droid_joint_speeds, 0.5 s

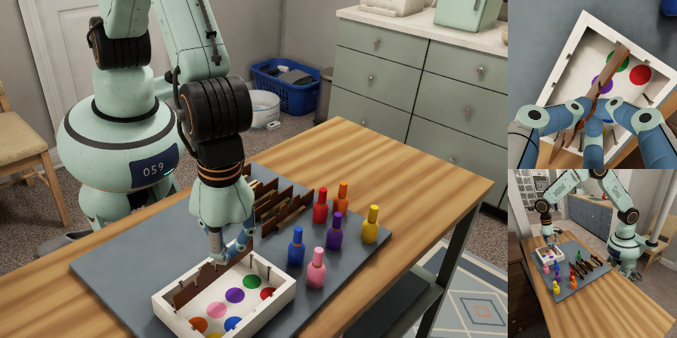R joints 19 33 87 6 53 -24, 513 -168 108, -1 4 -100, 100 3 -1, 0, tips 0 -8 146, 5 5 145, -5 5 145. Torso joints 278. Base. Camera 880 -487 586, -58 60 -55, 71 70 1

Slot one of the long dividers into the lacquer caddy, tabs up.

[0.00, 0.03, 0.02, 0.00, -0.06, 0.00, 0.70, 0.000, 0.000, 0.000, 0.000, 0.000, 0.000, 0.000, 0.000, 0.000, 0.000, 0.000, 0.000, 0.000]
